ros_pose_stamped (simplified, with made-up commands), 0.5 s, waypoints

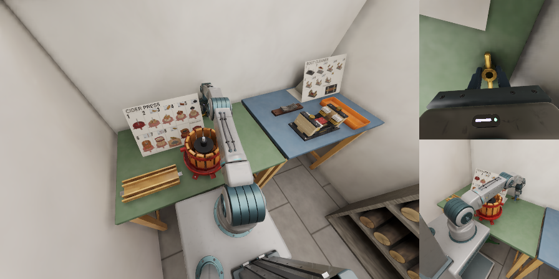R 773 -109 17, 4 1 -100, 94 34 4, 32. Base. Camera -6 127 763, 57 -19 -80, -32 -95 0
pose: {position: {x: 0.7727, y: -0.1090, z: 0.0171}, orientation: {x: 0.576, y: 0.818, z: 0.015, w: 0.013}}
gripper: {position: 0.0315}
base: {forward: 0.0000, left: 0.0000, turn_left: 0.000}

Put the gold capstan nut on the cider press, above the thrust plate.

pose: {position: {x: 0.7173, y: -0.1084, z: 0.0942}, orientation: {x: 0.576, y: 0.817, z: 0.015, w: 0.014}}
gripper: {position: 0.0215}
